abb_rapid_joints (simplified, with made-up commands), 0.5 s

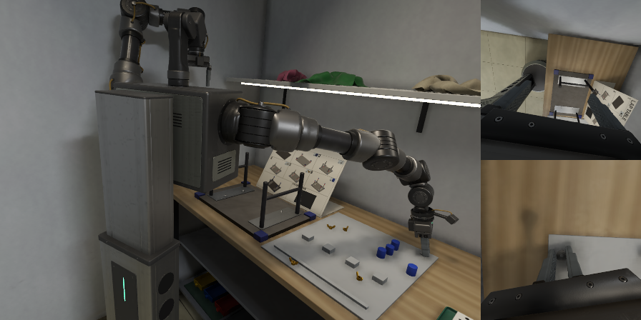R joints 80 53 -124 35 -57 13 -1, 487 -750 22, -2 -27 -96, -100 10 0, 19. L joints 159 21 -135 97 -76 60 31, 450 260 527, 0 0 -100, 90 -44 0, 110. Torso joints 761. Base. Camera -601 -594 573, 83 47 -29, 51 -86 6
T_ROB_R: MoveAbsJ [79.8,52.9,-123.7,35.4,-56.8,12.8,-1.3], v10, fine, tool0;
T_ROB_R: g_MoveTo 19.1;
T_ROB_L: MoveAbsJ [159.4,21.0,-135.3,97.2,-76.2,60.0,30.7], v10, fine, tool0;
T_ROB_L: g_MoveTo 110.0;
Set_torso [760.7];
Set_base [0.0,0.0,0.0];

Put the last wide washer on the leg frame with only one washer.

T_ROB_R: MoveAbsJ [85.3,57.5,-121.6,46.5,-60.5,5.3,1.4], v100, fine, tool0;
T_ROB_R: g_MoveTo 0.2;
T_ROB_L: MoveAbsJ [159.6,21.2,-135.3,97.4,-76.2,60.0,30.7], v10, fine, tool0;
